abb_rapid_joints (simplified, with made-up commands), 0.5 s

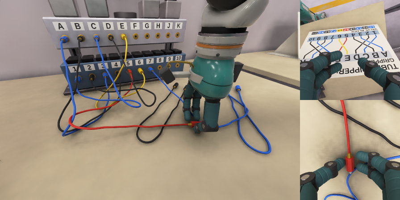R joints 100 64 -108 132 81 -62 108, 316 -188 16, -1 -4 -100, 94 -34 1, 19, tips 0 -17 144, 12 18 145, -12 19 145. L joints 88 117 -46 109 121 -115 -83, 264 454 362, -1 1 -100, 30 95 1, 27, tips 0 22 146, 12 -21 147, -12 -21 147. Torso joints 479. Base. Head -20 35. Camera 190 -30 200, 77 -28 -58, -34 -94 0
T_ROB_R: MoveAbsJ [100.4,64.0,-107.8,131.8,80.8,-62.5,107.9], v10, fine, tool0;
T_ROB_R: g_MoveTo 18.5;
T_ROB_R: Set_thumb [0.0,-17.1,144.3];
T_ROB_R: Set_index [11.5,18.5,145.4];
T_ROB_R: Set_middle [-11.5,18.6,145.2];
T_ROB_L: MoveAbsJ [87.6,117.3,-46.3,109.2,121.5,-115.1,-83.4], v10, fine, tool0;
T_ROB_L: g_MoveTo 26.5;
T_ROB_L: Set_thumb [0.0,22.3,145.7];
T_ROB_L: Set_index [11.5,-21.2,146.6];
T_ROB_L: Set_middle [-11.5,-21.4,146.5];
Set_torso [479.5];
Set_base [0.0,0.0,0.0];
Set_head [-20.1,35.4];

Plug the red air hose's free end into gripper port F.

T_ROB_R: MoveAbsJ [100.0,64.0,-107.9,132.0,81.0,-62.1,107.7], v10, fine, tool0;
T_ROB_R: g_MoveTo 0.0;
T_ROB_R: Set_thumb [0.0,-0.4,137.1];
T_ROB_R: Set_index [11.5,4.5,141.5];
T_ROB_R: Set_middle [-11.5,4.7,141.2];
T_ROB_L: MoveAbsJ [87.8,117.6,-46.1,109.2,121.6,-115.2,-83.4], v10, fine, tool0;
T_ROB_L: g_MoveTo 26.6;
T_ROB_L: Set_thumb [0.0,21.6,145.6];
T_ROB_L: Set_index [11.5,-20.6,146.5];
T_ROB_L: Set_middle [-11.5,-21.5,146.5];
Set_torso [478.5];
Set_base [0.0,0.1,0.0];
